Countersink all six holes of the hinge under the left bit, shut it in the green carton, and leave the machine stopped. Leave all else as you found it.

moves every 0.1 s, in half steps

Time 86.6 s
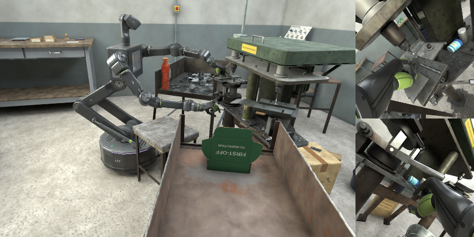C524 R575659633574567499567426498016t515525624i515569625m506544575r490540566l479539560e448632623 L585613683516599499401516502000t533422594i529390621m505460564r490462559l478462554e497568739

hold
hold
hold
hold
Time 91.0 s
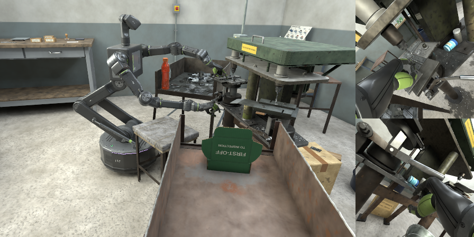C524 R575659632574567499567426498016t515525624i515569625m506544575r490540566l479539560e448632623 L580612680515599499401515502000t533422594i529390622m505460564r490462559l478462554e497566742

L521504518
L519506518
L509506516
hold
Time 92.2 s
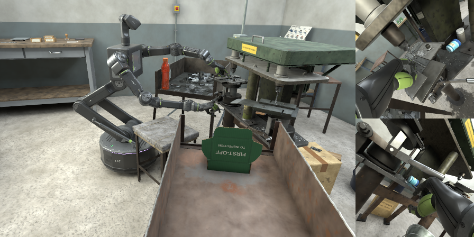C524 R575659633574567499567426498016t515525624i515569625m506544575r490540566l479539560e448632623 L583612682515599499401515502000t533422594i529390621m505460564r490462559l478462554e497567740

hold
hold
hold
hold
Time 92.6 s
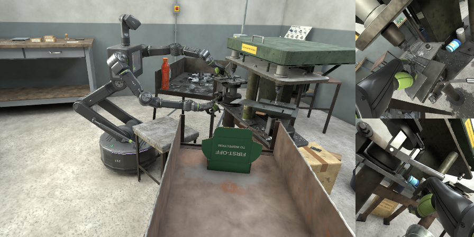C524 R575659632574567499567426498016t515525624i515569625m506544575r490540566l479539560e448632623 L583612682515599499401515502000t533422594i529390621m505460564r490462559l478462554e497567740

hold
hold
hold
hold
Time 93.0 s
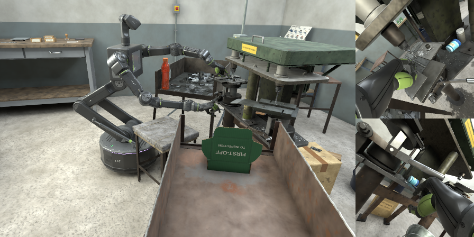C524 R575659633574567499567426498016t515525624i515569625m506544575r490540566l479539560e448632623 L583612682515599499401515502000t533422594i529390621m505460564r490462559l478462554e497567740

Li498502500
hold
hold
Li498503501
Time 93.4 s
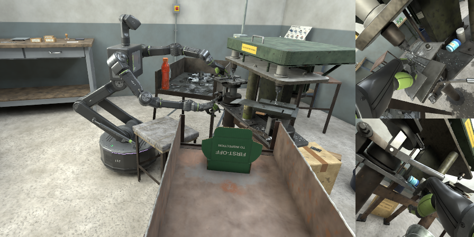C524 R575659633574567499567426498016t515525624i515569625m506544575r490540566l479539560e448632623 L583612682515599499401515502000t533422594i529390621m505460564r490462559l478462554e497567740

Li498504501
Li498503501
hold
Li499502501
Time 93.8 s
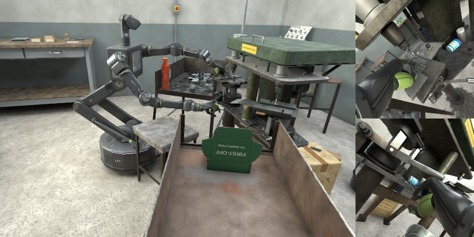C524 R575659633574567499567426498016t515525624i515569625m506544575r490540566l479539560e448632623 L583612682515599499401515502000t533422594i528390620m505460564r490462559l478462554e497567740

Li499502502
hold
Li499504502
Li499505502
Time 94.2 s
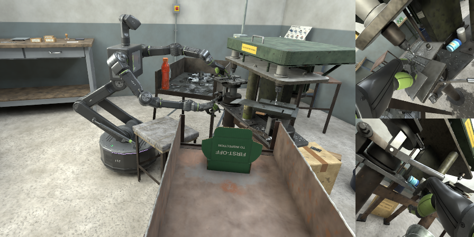C524 R575659633574567499567426498016t515525624i515569625m506544575r490540566l479539560e448632623 L583612682515599499401515502000t533422594i528389621m505460564r490462559l478462554e497567740

hold
Li499505502
hold
R506484503e515484495 L493504505i499506502
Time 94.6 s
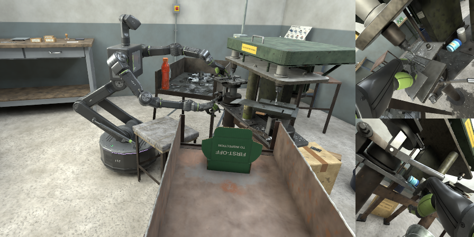C524 R575659633574567499567426498016t515525624i515569625m506544575r490540566l479539560e448632623 L583612682515599499401515502000t533422594i528389621m505460564r490462559l478462554e497567740

R506486503e516482493 L491506505
R506488503e515484495 L489506504
R504490503e514486498 L489506506
R504492503e514486500 L489506506i500507503
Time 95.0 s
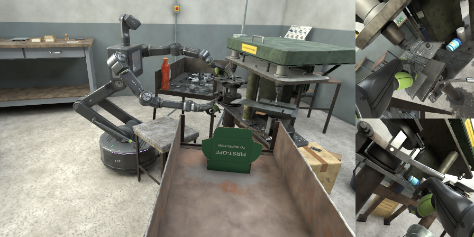C524 R575660633575567499567425498016t515525624i515569625m506544575r490540566l479539560e448631622 L583613682515599499401515502000t533422594i528388621m505460564r490462559l478462554e497567740

R504492503 L489506506i500508503
R504490503 L489506506
hold
L497502508i499509503
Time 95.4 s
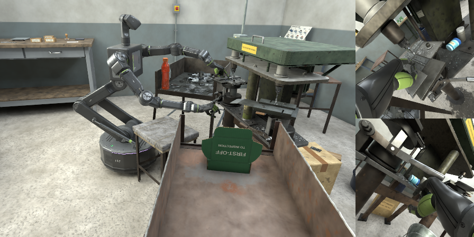C524 R575662633574567500567426498016t515525624i515569625m506544575r490540566l479539560e449631622 L582613683515599499401515502000t533422594i530388621m505460564r490462559l478462554e497567742

L510500514
L519502520i498510503
L525504523
L519504521
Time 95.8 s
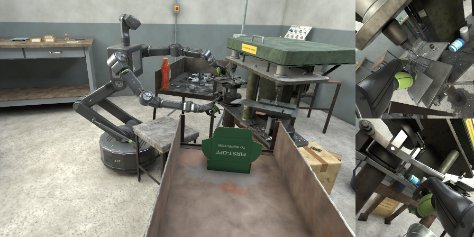C524 R575662633574567500567426498016t515525624i515569625m506544575r490540566l479539560e449631622 L587613685515599499401515502000t533422594i530394622m505460564r490462559l478462554e497568738

L507506517i496504501
L498506512
hold
Li497501501
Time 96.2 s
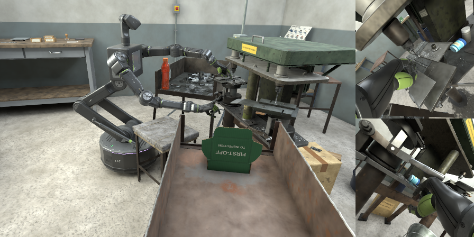C524 R575662633574567500567426498016t515525624i515569625m506544575r490540566l479539560e449631622 L588613685515599499401515503000t533422594i529394622m505460564r490462559l478462554e496569737

Li497500501
hold
Li498501501
Li498501500
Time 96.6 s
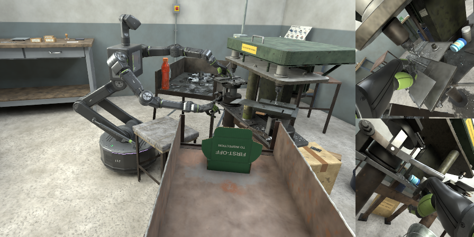C524 R575662633574567500567426498016t515525624i515569625m506544575r490540566l479539560e449631622 L588613686515599499401515502000t533422594i528391622m505460564r490462559l478462554e496569737

hold
hold
hold
Li499501501
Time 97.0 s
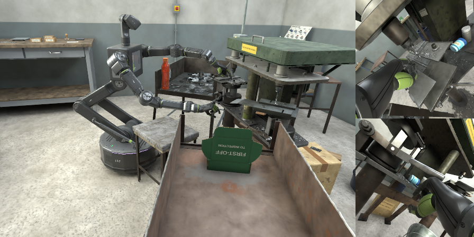C524 R575662633574567500567426498016t515525624i515569625m506544575r490540566l479539560e449631622 L588613686515599499401515502000t533422594i528391621m505460564r490462559l478462554e496569737

hold
hold
hold
hold
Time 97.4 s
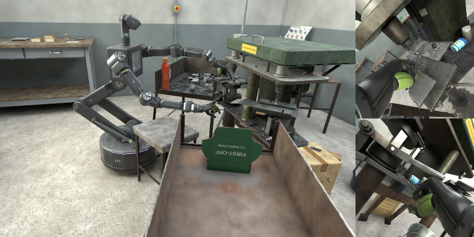C524 R575662633574567500567426498016t515525624i515569625m506544575r490540566l479539560e449631622 L588613686515599499401515502000t533422594i528389621m505460564r490462559l478462554e496569737

Li500502500
hold
Li500503501
hold
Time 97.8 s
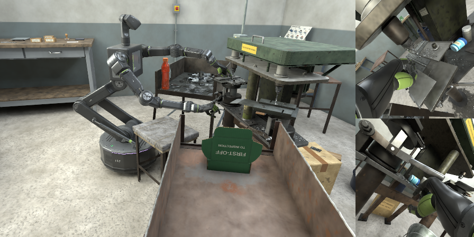C524 R575662633574567500567426498016t515525624i515569625m506544575r490540566l479539560e449631622 L588613686515599499401515502000t533422594i529389621m505460564r490462559l478462554e496569737

hold
hold
hold
hold
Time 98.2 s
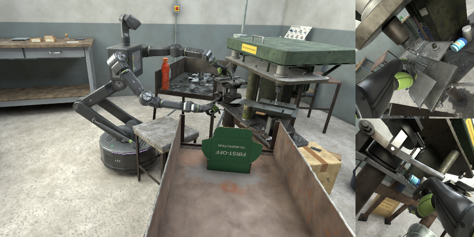C524 R575662633574567500567426498016t515525624i515569625m506544575r490540566l479539560e449631622 L588613686515599499401515502000t533422594i529390621m505460564r490462559l478462554e496569737

L491502505
hold
Li499504501
hold
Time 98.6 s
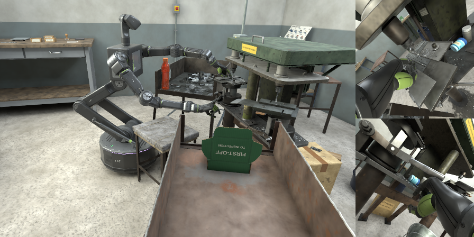C524 R575662633574567500567426498016t515525624i515569625m506544575r490540566l479539560e449631622 L588613686515599499401515502000t533422594i529390621m505460564r490462559l478462554e496569737

hold
hold
hold
hold
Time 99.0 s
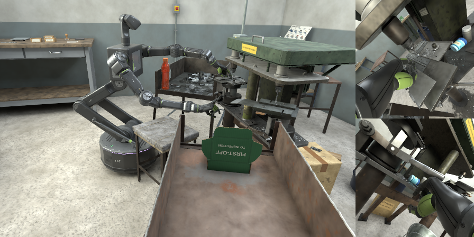C524 R575662633574567500567426498016t515525624i515569625m506544575r490540566l479539560e449631622 L588613686515599499401515502000t533422594i529390621m505460564r490462559l478462554e496569737

hold
Li500505502
hold
hold
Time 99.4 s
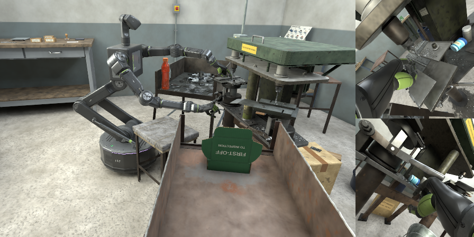C524 R575662633574567500567426498016t515525624i515569625m506544575r490540566l479539560e449631622 L588613686515599499401515502000t533422594i529390621m505460564r490462559l478462554e496569737

L493502503
Li499505502
L492502501
L492502501
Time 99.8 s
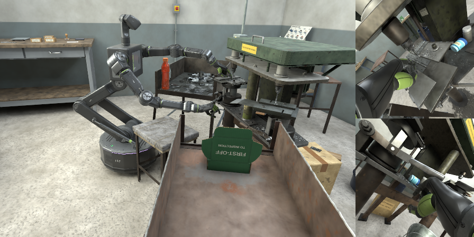C524 R575662633574567500567426498016t515525624i515569625m506544575r490540566l479539560e449631622 L589613685515599499401515502000t533422594i528391622m505460564r490462559l478462554e496569736

hold
L491502503
L491496503i501503502
L491490503
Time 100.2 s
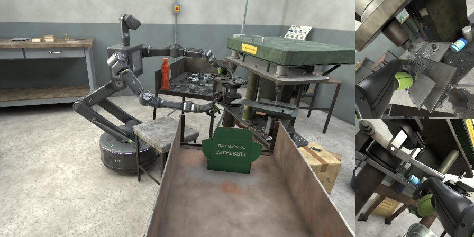C524 R575662633574567500567426498016t515525624i515569625m506544575r490540566l479539560e449631622 L589612685514599500401514502000t533422594i528391622m505460564r490462559l478462554e496569735

L491486505i501503501
L489484504i501502500
L482486499i500499499
L473490493i500496498
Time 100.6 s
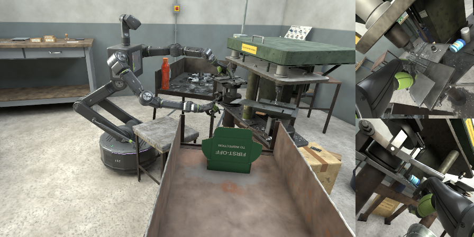C524 R575661633574567500567426498016t515525624i515569625m506544575r490540566l479539560e449631621 L587611684514599500401514502000t533422594i529393623m505460564r490462559l478462554e496568735

L471498493
L476502496
L484504499
L490506500
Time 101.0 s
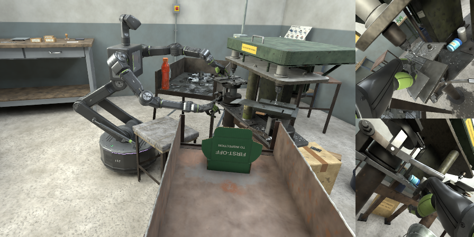C524 R575661633574567500567426498016t515525624i515569625m506544575r490540566l479539560e449631622 L583612683514599500401514502000t533422594i529390621m505460564r490462559l478462554e497567739

L493508503
L495508503
hold
hold
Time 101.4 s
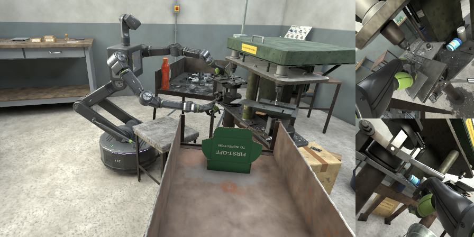C524 R575661633574567500567426498016t515525624i515569625m506544575r490540566l479539560e449631622 L583613683514599500401514502000t533422594i529389621m505460564r490462559l478462554e497568739

hold
Li500502501
hold
hold
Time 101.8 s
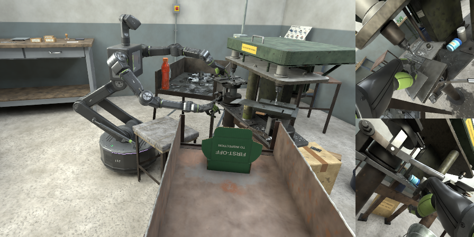C524 R575661633574567500567426498016t515525624i515569625m506544575r490540566l479539560e449631622 L584613683515599500401515502000t533422594i529389621m505460564r490462559l478462554e497568739

hold
Li500502501
hold
Li500503502
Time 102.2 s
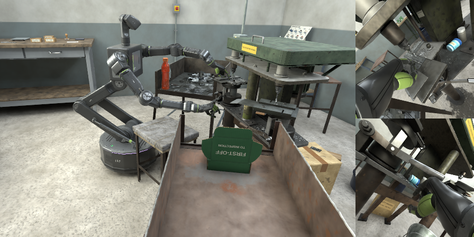C524 R575661633574567500567426498016t515525624i515569625m506544575r490540566l479539560e449631622 L584613683515599500401515502000t533422594i529389621m505460564r490462559l478462554e497568739

hold
hold
Li501501500
Li501501500
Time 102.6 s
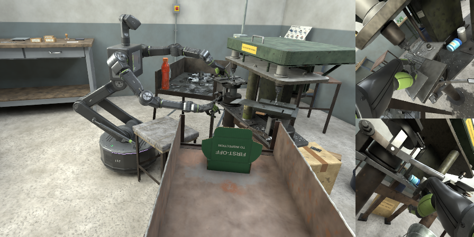C524 R575661633574567500567426498016t515525624i515569625m506544575r490540566l479539560e449631622 L584613683515599500401515502000t533422594i529389621m505460564r490462559l478462554e497568739

hold
Li500503501
hold
hold
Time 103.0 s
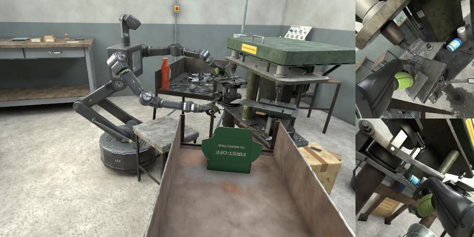C524 R575661633574567500567426498016t515525624i515569625m506544575r490540566l479539560e449631622 L584613683515599500401515502000t533422594i529389621m505460564r490462559l478462554e497568739

Li500504501
hold
hold
hold
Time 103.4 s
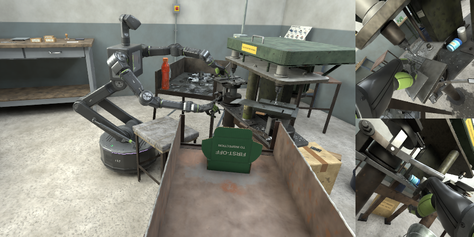C524 R575661633574567500567426498016t515525624i515569625m506544575r490540566l479539560e449631622 L584613683515599500401515502000t533422594i529390621m505460564r490462559l478462554e497568739

hold
hold
hold
Li499504502
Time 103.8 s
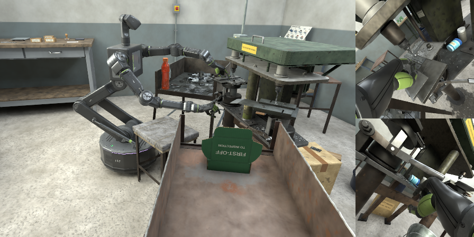C524 R575661633574567500567426498016t515525624i515569625m506544575r490540566l479539560e449631622 L584613683515599500401515502000t533422594i529390621m505460564r490462559l478462554e497568739

hold
hold
hold
L493504505
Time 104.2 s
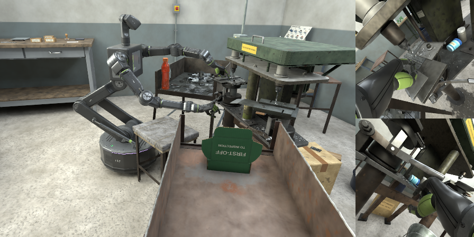C524 R575661633574567500567426498016t515525624i515569625m506544575r490540566l479539560e449631622 L584613683515599500401515502000t533422594i529390621m505460564r490462559l478462554e497568739

hold
hold
hold
Li500505501
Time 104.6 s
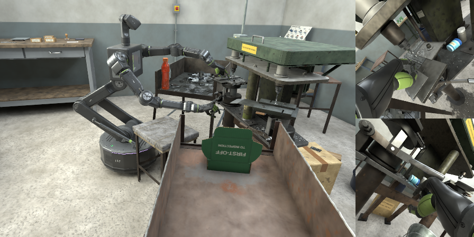C524 R575661633574567500567426498016t515525624i515569625m506544575r490540566l479539560e449631622 L584613683515599500401515502000t533422594i529389621m505460564r490462559l478462554e497568740

hold
hold
hold
Li499506502
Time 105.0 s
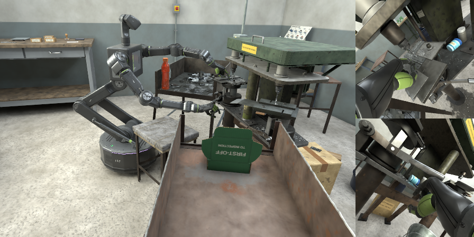C524 R575661633574567500567426498016t515525624i515569625m506544575r490540566l479539560e449631622 L584613683515599500401515502000t533422594i529390621m505460564r490462559l478462554e497568740

hold
R506480501 L493502503
R506474501 L493500503
R506468501 L495498505i499506503
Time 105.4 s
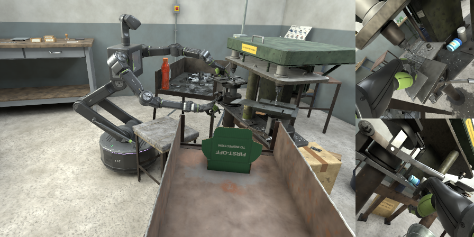C524 R575661633574567500567426498016t515525624i515569625m506544575r490540566l479539560e449631621 L584613683515599500401515502000t533422594i529390621m505460564r490462559l478462554e497568739

R506466501 L493496505i499507503
R506466503 L493498505i499506503
R506466503 L493500505
R506466503 L493498505i499505502
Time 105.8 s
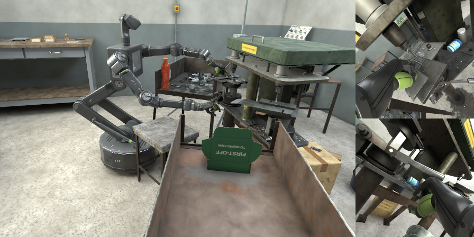C524 R575658633575567499567425498016t515525624i515569625m506544575r490540566l479539560e448631621 L584611683515599499401515502000t533422594i529390622m505460564r490462559l478462554e497567740

R506466503 Li500504501
R506464503 L495500505
R506464503 L493498505e498498486
R506464503 L493498505i499505501
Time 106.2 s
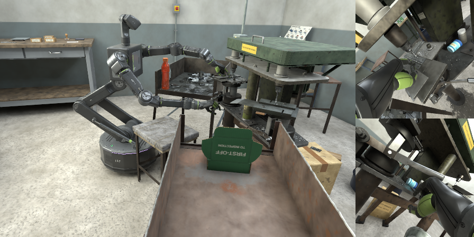C524 R575655633575566499566425498016t515525624i515569625m506544575r490540566l479539560e448630619 L584610683515599499401515502000t533422594i529390621m505460564r490462559l478462554e497566739

R506464501 L493498505
R504468501 Li499505502
R504470501 L493502503
R504468503 Li499506502
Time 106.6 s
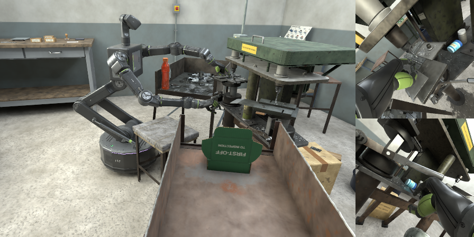C524 R575654633575566499566425497016t515525624i515569625m506544575r490540566l479539560e448629617 L584610683515599499401515502000t533422594i529390621m505460564r490462559l478462554e497566739

L493502505i499505502
hold
hold
hold
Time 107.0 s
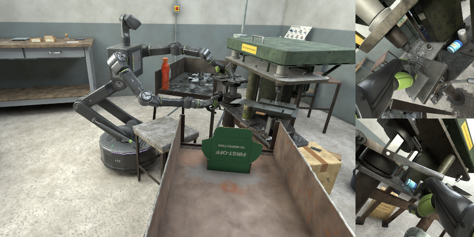C524 R575654633575566499566425497016t515525624i515569625m506544575r490540566l479539560e448629617 L584610683515599499401515502000t533422594i529391622m505460564r490462559l478462554e497566739

Li499504501
R504472503
R504480503 L491506505
R504490503 L491508505
